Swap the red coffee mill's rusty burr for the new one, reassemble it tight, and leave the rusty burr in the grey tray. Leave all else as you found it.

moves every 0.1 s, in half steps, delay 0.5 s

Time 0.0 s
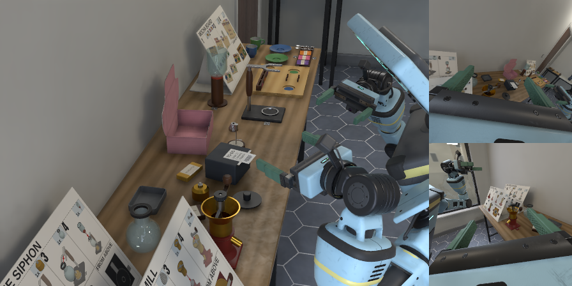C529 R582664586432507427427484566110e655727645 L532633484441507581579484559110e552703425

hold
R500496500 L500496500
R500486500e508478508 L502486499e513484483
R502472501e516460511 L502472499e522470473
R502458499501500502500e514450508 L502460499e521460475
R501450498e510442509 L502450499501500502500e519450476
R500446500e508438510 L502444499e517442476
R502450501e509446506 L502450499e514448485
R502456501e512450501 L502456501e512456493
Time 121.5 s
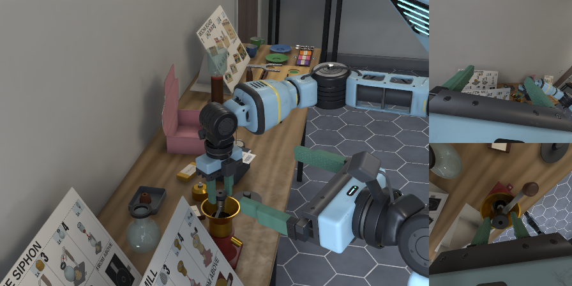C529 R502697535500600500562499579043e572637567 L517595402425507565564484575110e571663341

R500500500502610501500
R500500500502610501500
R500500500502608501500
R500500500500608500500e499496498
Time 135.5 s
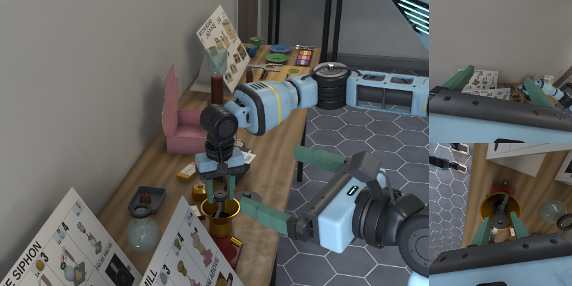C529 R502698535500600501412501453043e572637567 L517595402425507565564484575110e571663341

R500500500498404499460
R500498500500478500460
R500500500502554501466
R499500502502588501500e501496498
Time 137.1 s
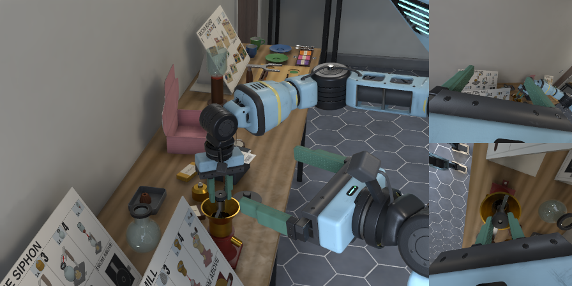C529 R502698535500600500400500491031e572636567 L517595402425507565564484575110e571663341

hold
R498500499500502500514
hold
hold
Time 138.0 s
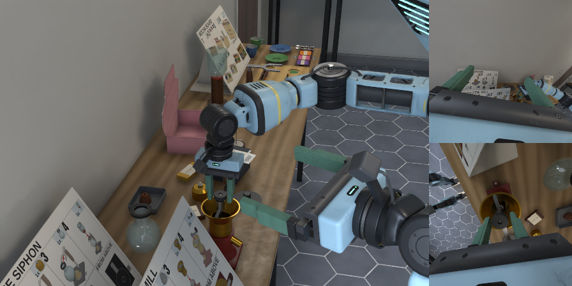C529 R502698535500600500406500533045e572636567 L517595402425507565564484575110e571663341

R544446498500470500500
R567450498500468500500
R583456498501470498500
R590460497501476498500
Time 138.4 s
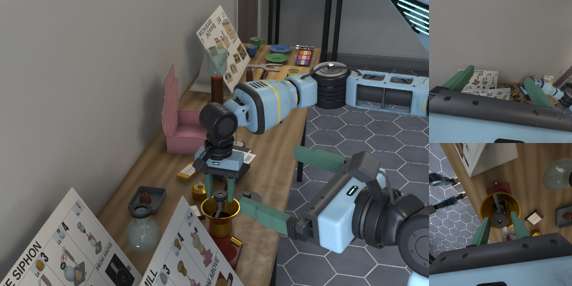C529 R502694535500600500405500531045e572634568 L517595402425507565564484575110e571663341

R590466496498480499500
R578476496499484498500e539484540
R559482497501488498500
R532490496
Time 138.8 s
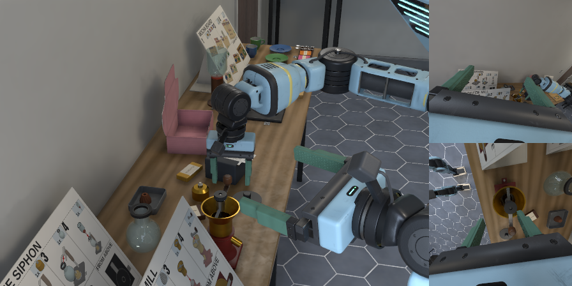C529 R514683534500600501401500510070e580627578 L517595402425507565564484575110e571663341

R511498499
hold
hold
hold
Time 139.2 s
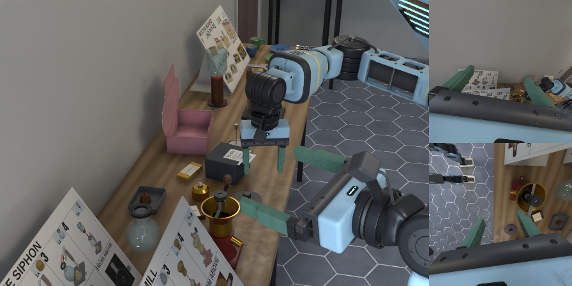C529 R532676534500600501400500496070e588624588 L518595402425507566564484575110e571663341

hold
hold
hold
hold
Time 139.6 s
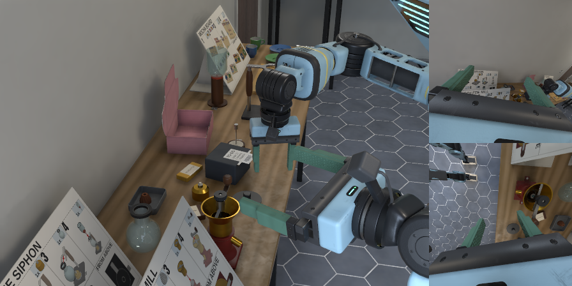C529 R534676534500600501400500494070e589624588 L517595402425507565564484575110e571663341

hold
hold
hold
hold
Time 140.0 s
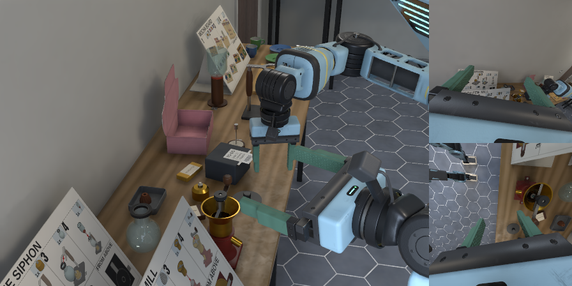C529 R534676534500600501400500494070e589624588 L517595402425507565564484575110e571663341

hold
hold
hold
hold
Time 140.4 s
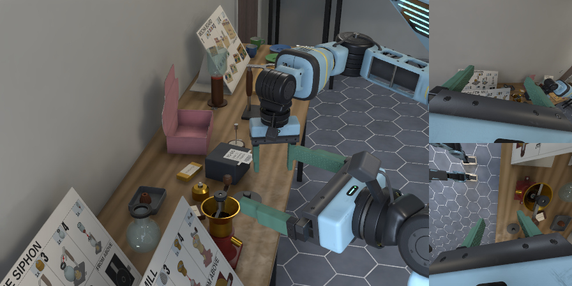C529 R534676534500600501400500494070e589624588 L517595402425507565564484575110e571663341

done
